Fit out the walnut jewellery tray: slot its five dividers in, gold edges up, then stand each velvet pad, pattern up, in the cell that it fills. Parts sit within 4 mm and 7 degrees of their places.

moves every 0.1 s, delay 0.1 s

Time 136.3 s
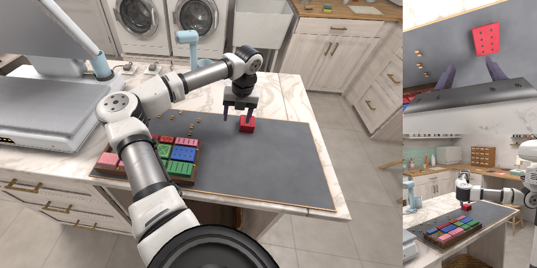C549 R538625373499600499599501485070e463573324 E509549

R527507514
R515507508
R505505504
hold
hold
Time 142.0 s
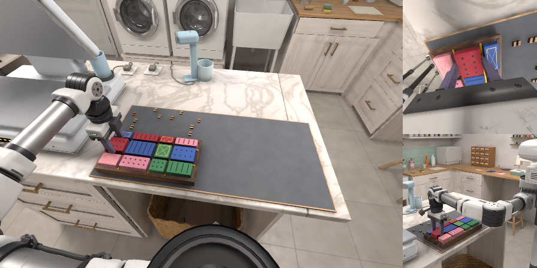C549 R427630345499600500515500599055e415576256 E509549

R500501500500500500510
R500501500500500500507
hold
hold
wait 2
R500500500500500500528
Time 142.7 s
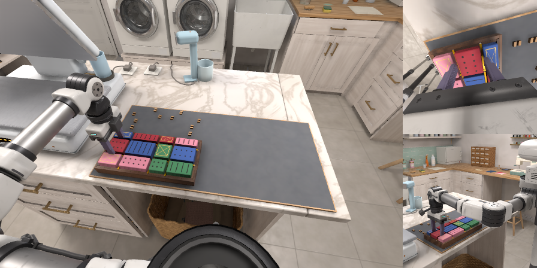C549 R427630345499600500515500599062e415576256 E509549

R501494500
R503486501
R511473501
R523462501e502484505
R539455501
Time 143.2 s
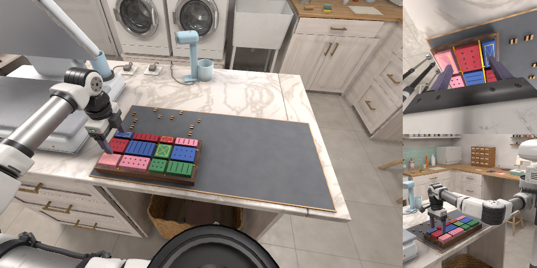C549 R431622345499600500515500599090e415571257 E509549

R553454501
R562459502e509469520
R565467502e513462522
R561480502500500499500e513470522
R554491502
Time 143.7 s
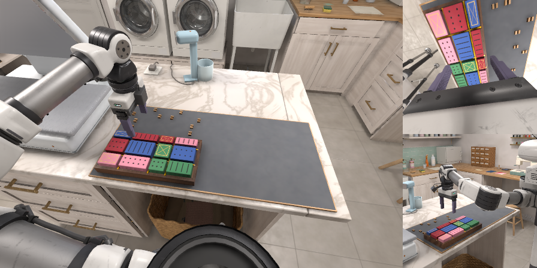C549 R459602346499600500515500599090e420555268 E509549

R539498501
R525500501
R511500501
R503500500
R500500500
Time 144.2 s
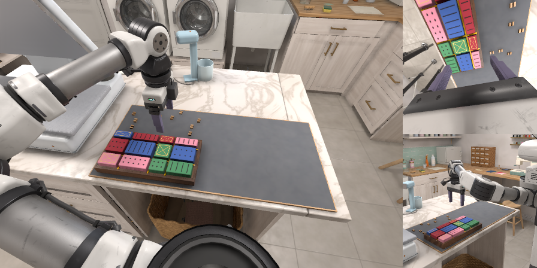C549 R474600347499600500515500599090e423553273 E509549

hold
hold
hold
hold
hold
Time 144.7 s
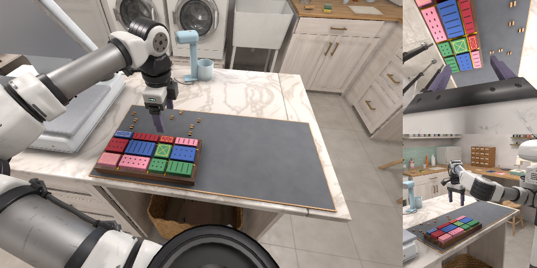C549 R474600347500600500515500599090e423553273 E509549

hold
hold
hold
hold
hold
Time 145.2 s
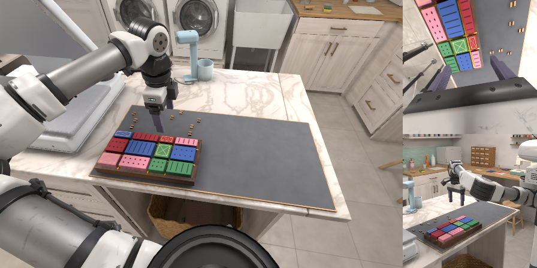C549 R474600347500600500515500599090e423553273 E509549

done
